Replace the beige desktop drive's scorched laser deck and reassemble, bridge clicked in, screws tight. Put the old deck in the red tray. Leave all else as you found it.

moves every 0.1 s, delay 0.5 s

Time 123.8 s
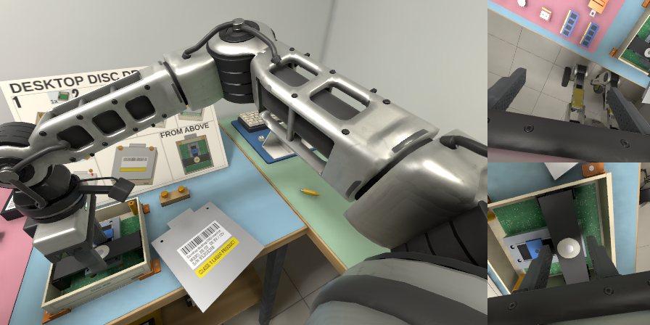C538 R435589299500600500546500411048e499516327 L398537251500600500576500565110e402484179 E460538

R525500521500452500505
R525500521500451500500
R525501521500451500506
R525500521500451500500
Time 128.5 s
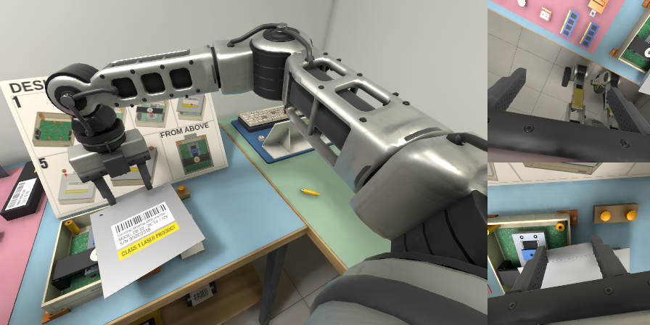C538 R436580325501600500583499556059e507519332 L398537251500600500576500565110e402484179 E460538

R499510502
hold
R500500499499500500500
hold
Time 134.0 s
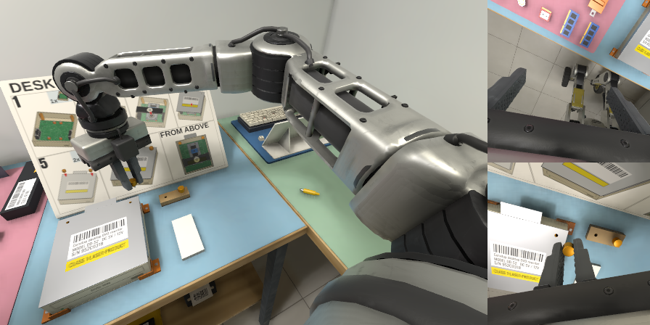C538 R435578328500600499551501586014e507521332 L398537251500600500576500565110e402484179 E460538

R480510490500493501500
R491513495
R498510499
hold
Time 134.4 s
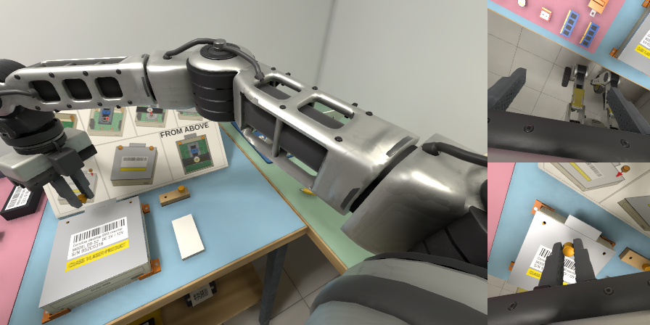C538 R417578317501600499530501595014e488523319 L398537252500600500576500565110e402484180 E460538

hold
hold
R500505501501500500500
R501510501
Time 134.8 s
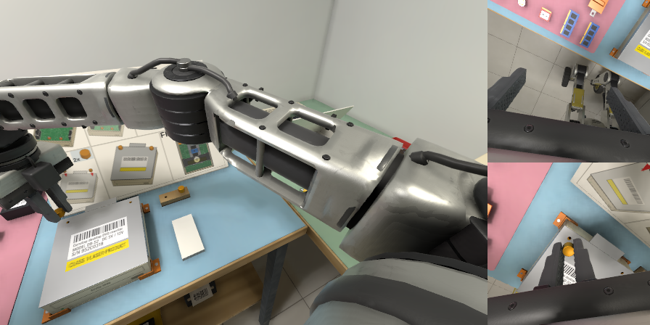C538 R411583313500600499524501597014e483526314 L398537251500600500576500565110e402484179 E460538

R501511501
R500508501
R500504500
R500502500
hold
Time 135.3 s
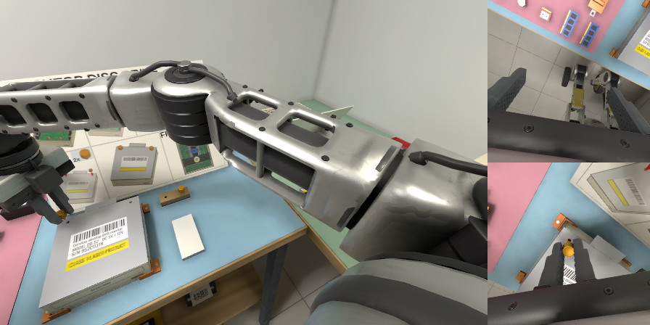C538 R411585314500600500524500597014e483527314 L398537251500600500576500565110e402484179 E460538

hold
R500501500500525500500
R500501500500549500500e499494499
R500501500500559500500
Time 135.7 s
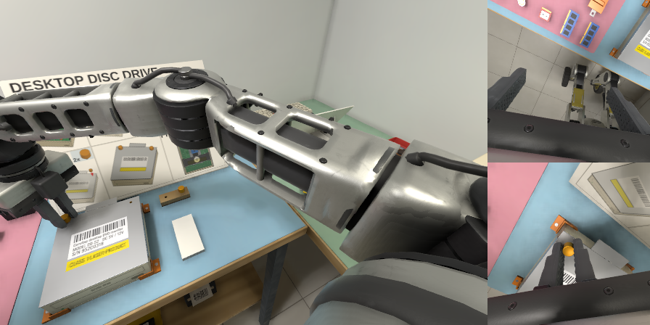C538 R411587314500600500524500597014e483528315 L398537252500600500576500565110e402484179 E460538

R500501501500560500500
R500501501500560500500
R500501501500560500500
R500501501499560500500
R501501501499560500500
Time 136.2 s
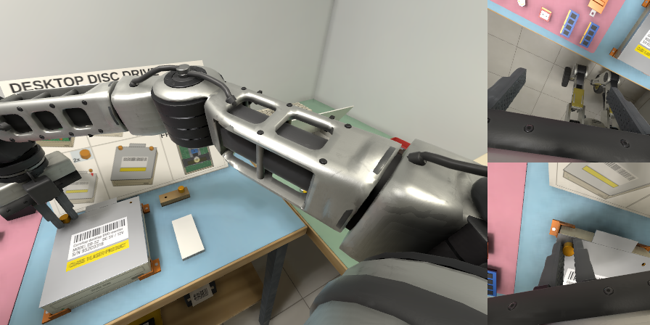C538 R411587314500600500572500569014e483527314 L398537252500600500576500565110e402484180 E460538

R501501501500560500500
R501501501500560499500
R501501501500560499500
R501501501500560499500
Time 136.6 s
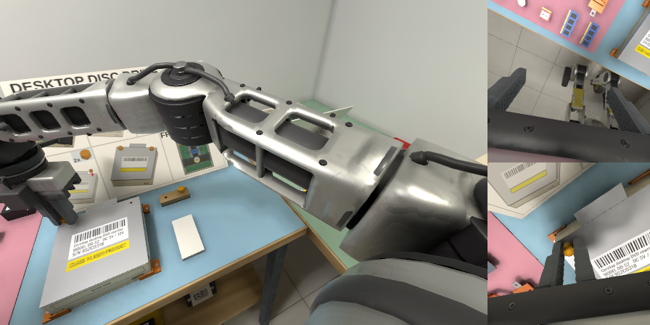C538 R411587314500600500599500489014e483526314 L398537252500600500576500565110e402484180 E460538

R501501500500560500500
R501501500500560500500
R501501500499560499500
R501501500499560499500
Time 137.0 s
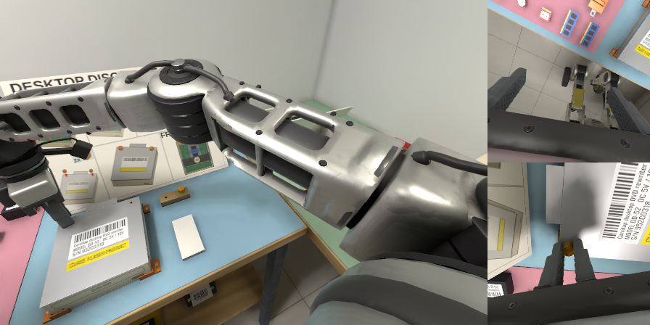C538 R411587314500600500555500416014e483525314 L398537252500600500576500565110e402484179 E460538

R501501500500560499500e499495497
R501501500500560500500
R501501500500560500500
R501501500499560499500
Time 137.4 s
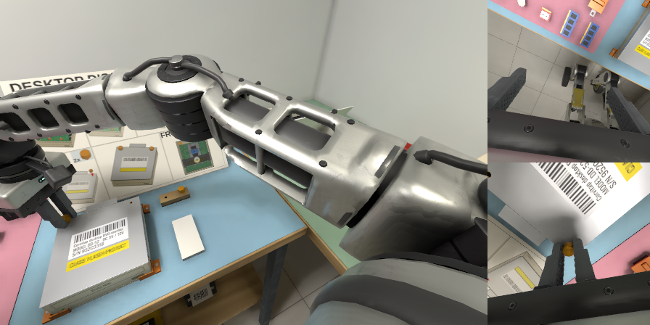C538 R411587314500600500470500405014e483524313 L398537252500600500576500565110e402484179 E460538

R501501500499560499500
R501501500500560500500
R500501500500560500500
R500501500500560499500
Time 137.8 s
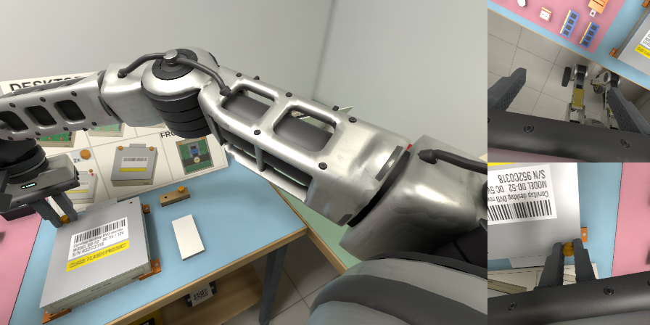C538 R411587314500600500407500462014e483522313 L398537252500600500576500565110e402484179 E460538

R500501500500560499500e498493494
R500501500500556500500
R500501500500535500500
R500501500500513500500
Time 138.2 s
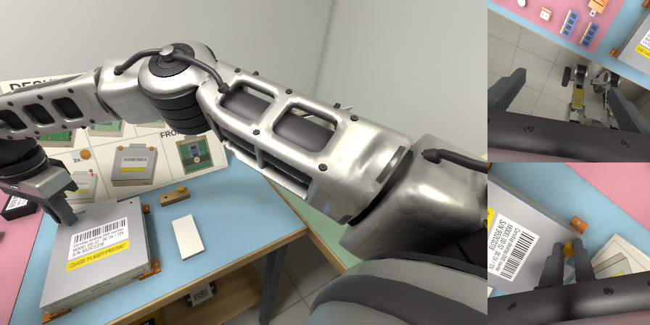C538 R411587314500600500412500548014e483521312 L398537252500600500576500565110e402484179 E460538

hold
hold
R500501500500500500510
hold
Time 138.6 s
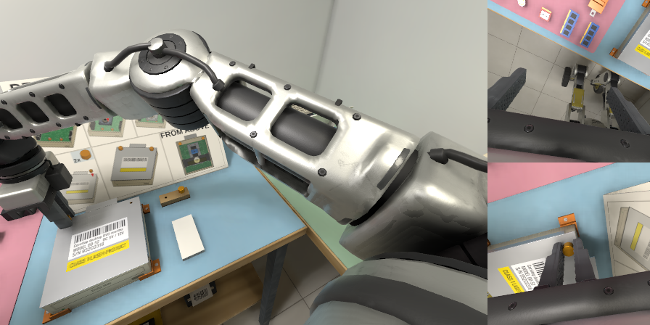C538 R411587314500600500467500594014e482518310 L398537252500600500576500565110e402484180 E460538

hold
hold
R500499500500495500500
R500499500500475500500
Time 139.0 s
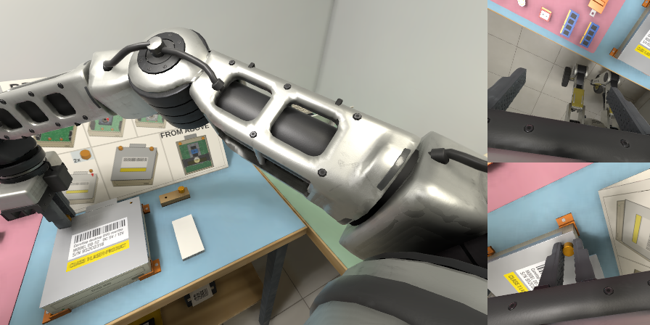C538 R411587314500600500469500595017e482518310 L398537252500600500576500565110e401484179 E460538

R500500500500453500500
R500500500500442500500
R500500500500440500500
R500500500500440500500
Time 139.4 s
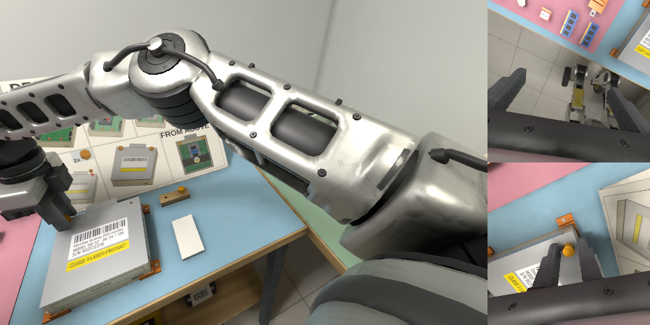C538 R411588314500600500467500594024e482518310 L398537251500600500576500565110e402484179 E460538

R500500500500440500500
R500500500500440500500
R500500500500440500500
R500500500500440500500
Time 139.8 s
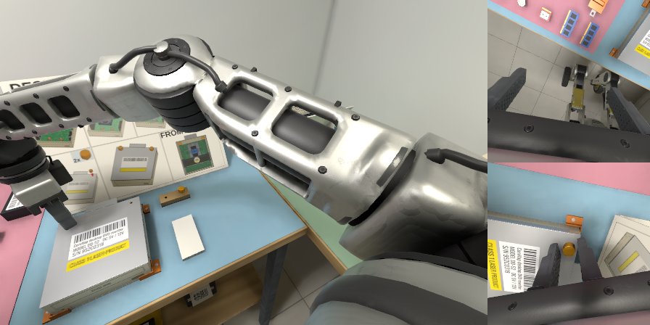C538 R411587314500600500411500545024e482520312 L398537251500600500576500565110e402484179 E460538

R500500500500440500500
R500500500500440501500
R499500500500440501500
R500500500500440500500
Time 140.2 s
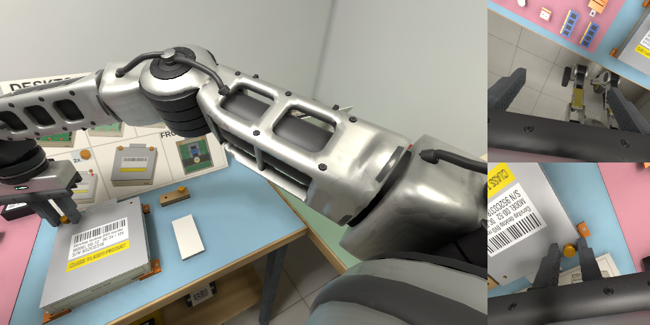C538 R411587314500600500409500460024e483522313 L398537251500600500576500565110e402484179 E460538

R500500500500440500500
R500500500500440500500
R500500500500440500500
R500500500500440500500
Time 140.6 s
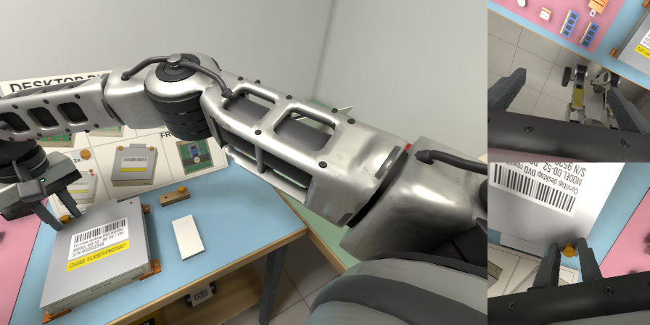C538 R411587314500600500473500404024e483524313 L398537251500600500576500565110e401484179 E460538

R500500500500440500500
R500500500500440500500
R500500500500440500500
R500500500500440500500
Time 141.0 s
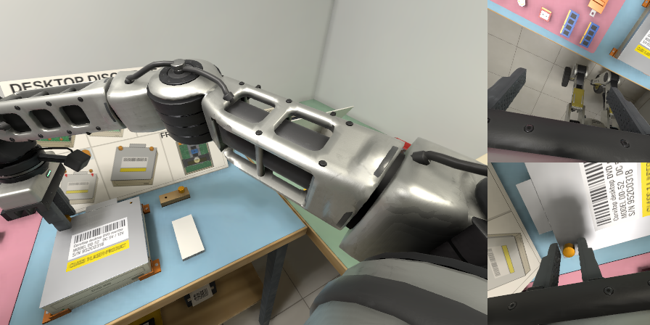C538 R411587314500600500557500418024e483526314 L398537251500600500576500565110e402484179 E460538

R500500500500440500500
R500500500500440500500
R500500500500440500500
R500500500500440500500
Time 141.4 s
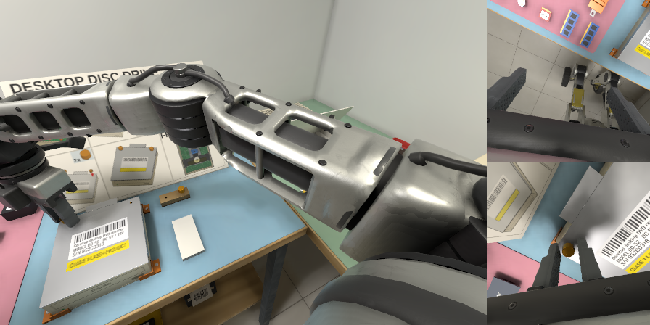C538 R411587314500600500600500492024e483527314 L398537251500600500576500565110e402484179 E460538

R500500500500444500484
R500500500500464500500
hold
hold
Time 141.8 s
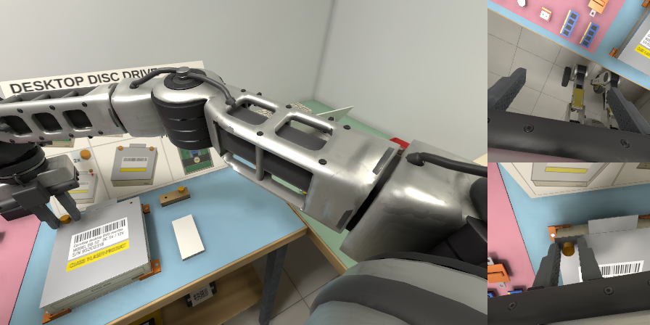C538 R411587314500600500569500572024e483528314 L398537251500600500576500565110e402484179 E460538

R500500500500504500500e499496499
R500500500500525500500
R500500500500547500500
R500500500500558500500
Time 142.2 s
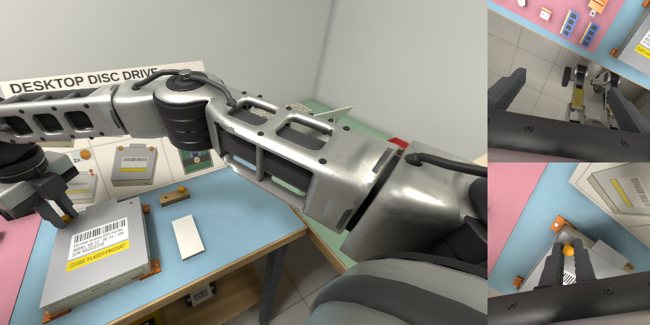C538 R411587314500600500523500597015e483529314 L398537251500600500576500565110e402484179 E460538

R500500500500560500500
R500500501500561500500
R500500501500561500500
R500500501500561500500
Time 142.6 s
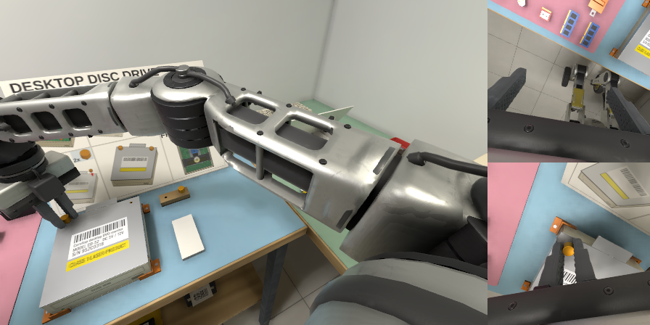C538 R411587314500600500555500584014e483527314 L398537251500600500576500565110e402484179 E460538

R501500501500561500500
R501500501500561500500
R501500501500561500500
R501500501500561500500
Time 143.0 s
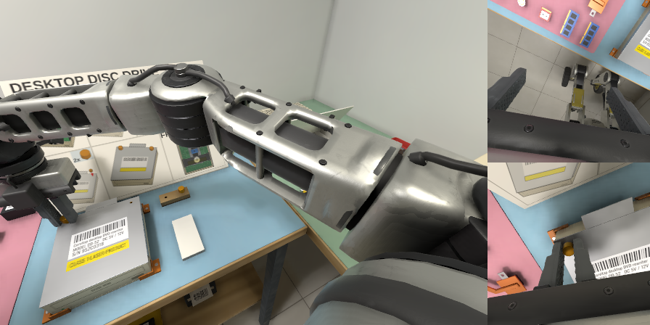C538 R411587314500600500599500510014e483527314 L398537252500600500576500565110e402484179 E460538

R501500500500561500500e500494499
R501500500500561500500
R501500500500560500500
R501500500500560500500
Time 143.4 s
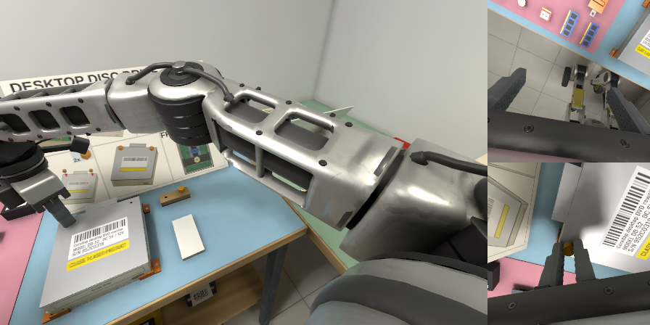C538 R411587314500600500570500429014e483526314 L398537252500600500576500565110e402484179 E460538

R501500500500561500500
R501500500499561500500
R501500500499561500500
R501500500500560500500
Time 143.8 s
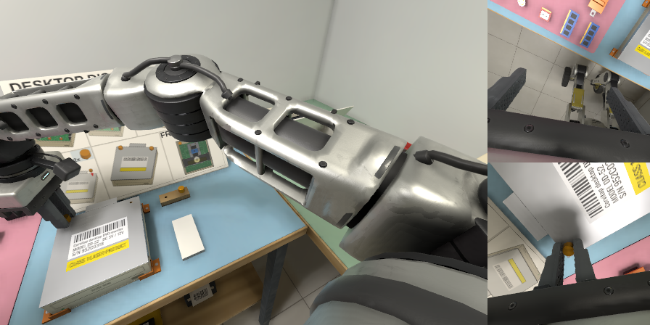C538 R411587314500600500489500401014e483524313 L398537251500600500576500565110e402484179 E460538

R501500500500560499500
R501500500500561500500
R501500500500561500500e500493498
R500500500499561500500
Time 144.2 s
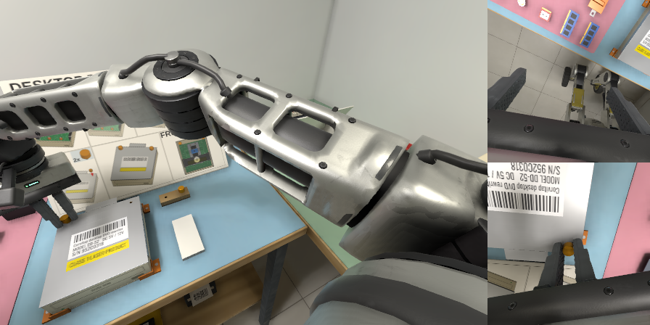C538 R411587314500600500416500446014e483523313 L398537252500600500576500565110e402484179 E460538

R500500500499561500500
R500500500499561500500
R500500500500556499500
R500500500500536499500
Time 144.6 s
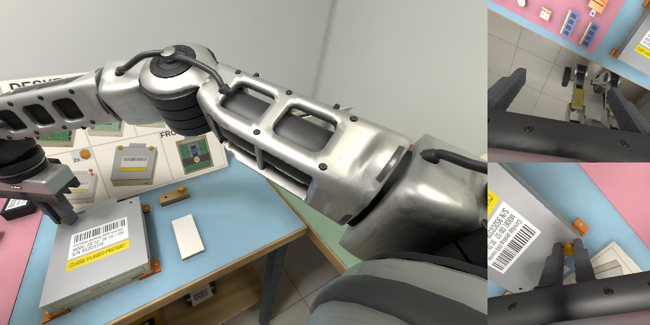C538 R411587314500600500405500532014e483521312 L398537252500600500576500565110e402484179 E460538

hold
R500500500500502500500
hold
hold
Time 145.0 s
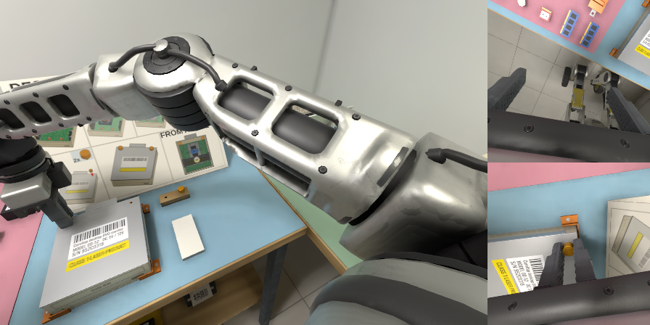C538 R411587314500600500463500593014e482519311 L398537252500600500576500565110e402484179 E460538

R500500500500500500510
hold
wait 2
R500500500500496500500
R500500500500475500500
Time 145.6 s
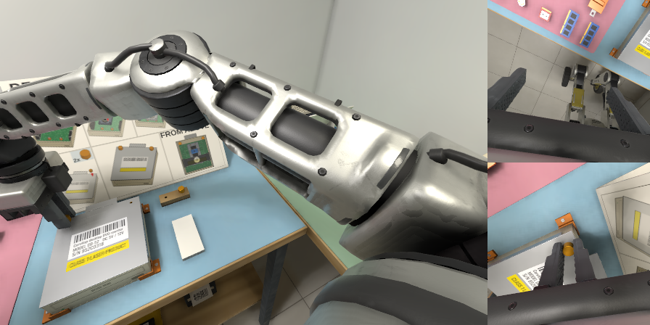C538 R411587314500600500475500597014e482519311 L398537251500600500576500565110e402484179 E460538

R500500500500453500500
R500500500500442500500
R500500500500440500500
R500500500500439500500
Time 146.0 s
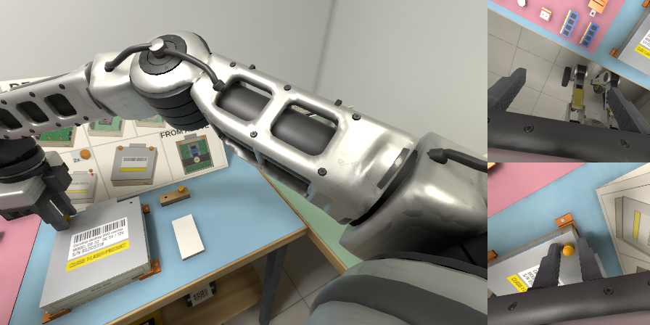C538 R411587314500600500474500597024e482519311 L398537251500600500576500565110e402484179 E460538

R500500500500439500500
R500501500500439500500
R500500500500439500500
R500500500500439500500
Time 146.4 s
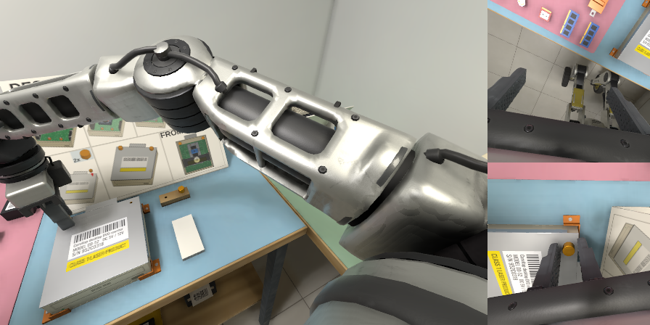C538 R411587314500600500419500559024e482521312 L398537251500600500576500565110e402484179 E460538

R500500500500440501500
R500500500500440501500
R500500500500439500500e500501500
R500500500500439500500
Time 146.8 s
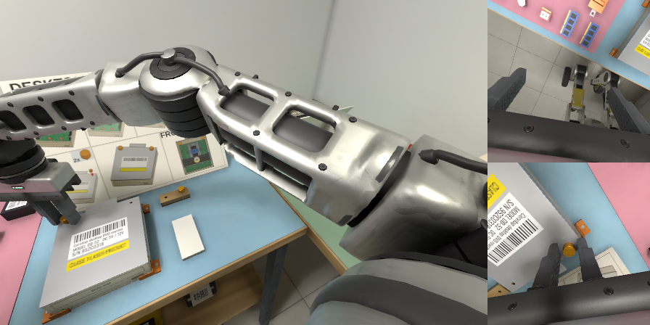C538 R411587314500600500403500474024e483523313 L398537251500600500576500565110e402484179 E460538

R500500500500439500500
R500500500500439500500
R500500500500439500500
R500500500500440500500
